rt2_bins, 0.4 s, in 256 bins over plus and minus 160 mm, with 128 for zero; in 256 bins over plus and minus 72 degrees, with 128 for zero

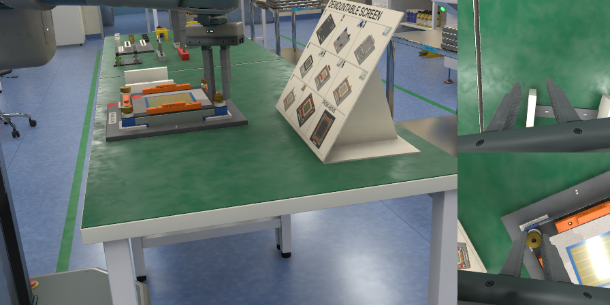R 504 -107 69, 0 0 -100, -85 52 0, 26. L 478 455 130, 0 -1 -100, 24 -97 1, 46. Base. Camera 299 -1424 385, 15 93 -33, 98 -19 -7

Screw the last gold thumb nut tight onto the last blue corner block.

0 128 127 128 128 128 54 255 128 128 128 128 128 128 163 128 128 128
